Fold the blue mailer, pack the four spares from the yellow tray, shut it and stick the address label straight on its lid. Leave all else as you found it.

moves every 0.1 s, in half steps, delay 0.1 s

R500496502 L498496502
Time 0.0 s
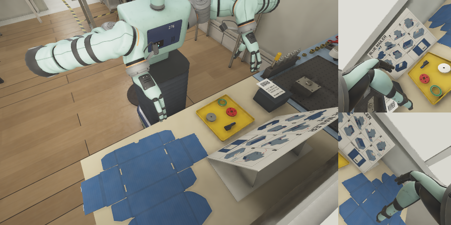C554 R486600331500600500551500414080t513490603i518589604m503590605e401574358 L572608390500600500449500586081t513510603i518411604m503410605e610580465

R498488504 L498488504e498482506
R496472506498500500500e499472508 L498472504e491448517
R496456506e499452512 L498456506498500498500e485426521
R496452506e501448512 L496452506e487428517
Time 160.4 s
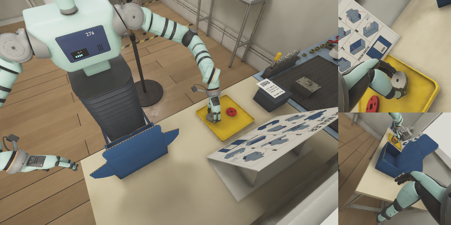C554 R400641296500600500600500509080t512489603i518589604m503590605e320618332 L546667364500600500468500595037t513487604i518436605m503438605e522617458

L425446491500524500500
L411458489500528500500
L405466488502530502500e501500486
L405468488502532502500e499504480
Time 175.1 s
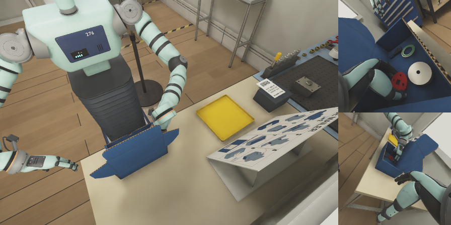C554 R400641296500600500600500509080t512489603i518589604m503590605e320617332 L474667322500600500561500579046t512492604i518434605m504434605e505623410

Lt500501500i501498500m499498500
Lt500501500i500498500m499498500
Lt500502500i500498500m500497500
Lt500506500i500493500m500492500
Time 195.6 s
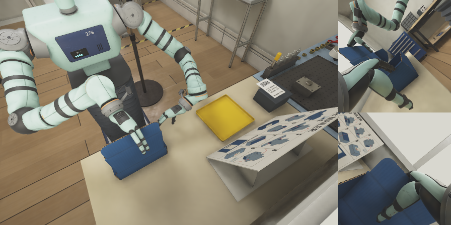C554 R471617310525592469557460428080t512489603i518589604m503589605e378609326 L489655347463589472572546552081t513510603i517416606m503411605e513631440

R495508514481500487500i499500500
R495512514477500483500
R493518516473500480500
R495526514468500476500i500499500e472530508 Lm501525501
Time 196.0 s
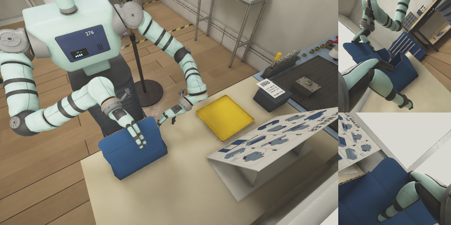C554 R469619313535582455551443435080t512489603i517589604m503589605e374615327 L489655347463589472572546552081t513510603i518416606m503411605e513631440

R500534508464500472500e474528508 Li500509501
R504544500462500470500e479532511
R508546494460500468500e487534515 Li501508501m502524501
R509536491460500468500i500501500e497528516 Li501504501
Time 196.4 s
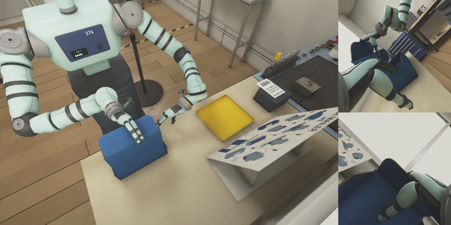C554 R469624315550558436535419454080t512489603i517588604m503589605e368622329 L489655347463589472572546552081t513510603i518419606m503411605e513631439

R509530489462500472500 Lm501524501
R509522487466500476500
R509518487473498480500 Li499505501
R507510492483498487500
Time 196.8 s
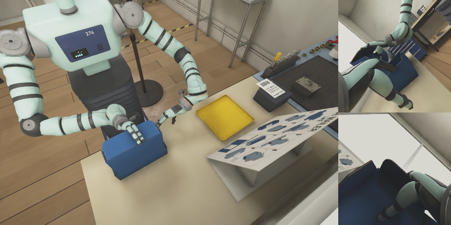C554 R471629312559529424517404477080t512489603i517590604m503589605e369627333 L490655347463589472572546552081t513510603i518418606m504411605e513631440

R504504494494500496500i501499500
Lm500524501
hold
Rt500504501i500497501m500499500
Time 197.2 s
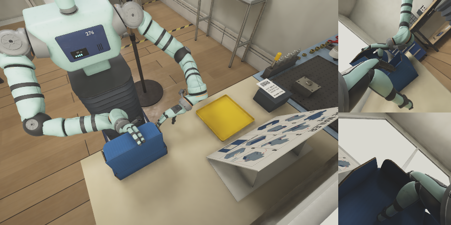C554 R472629311560523423514403482080t512489603i518588604m503589605e370628334 L490655347463589472572546552081t513510603i518418606m503411605e513631440

R487490511510500507500t500511501m500493500
R468478528523500519500t500515501m500488500e465494486 Li499504500m501523501
R464462540532502526500m500488500e471492486
R473446546540502530500t500505500m500495500e494494494
